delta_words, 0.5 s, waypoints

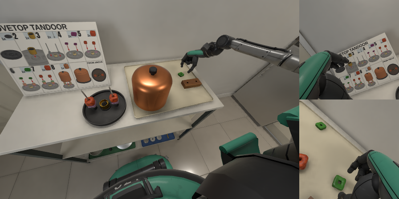R 245 378 516, -15 99 -8, -51 -1 86, 29, tips 15 16 124, 15 77 125, 6 44 74, -10 41 66, -22 39 60. L -367 79 131, 12 91 40, 32 35 -88, 96, tips 15 12 123, 21 -106 124, 4 -106 125, -13 -107 122, -28 -104 102. Base. Camera 444, 5 81 58, 100 -6 0

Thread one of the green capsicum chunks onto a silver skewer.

R left 10 down 48 away 7 tipaway 0 close 1t500500500i500500500m500500500l500500500 L right 0 B500500500
